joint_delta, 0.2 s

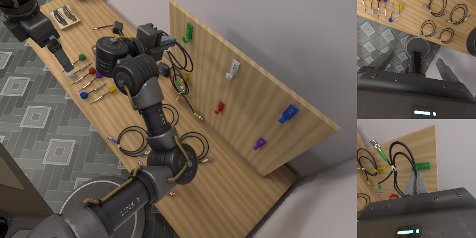R joints 56 5 -48 107 -41 -99 -1, 646 -26 452, 92 -3 -39, 39 -1 92, 5. L joints 124 19 -84 127 -84 36 -159, 371 112 515, 0 0 -100, 0 -100 0, 110. Torso joints 878. Base. Camera 295 -382 941, 33 30 -90, 68 -73 1

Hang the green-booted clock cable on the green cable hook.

R520488489479501506507501 L500499500500500500500500 B500500500
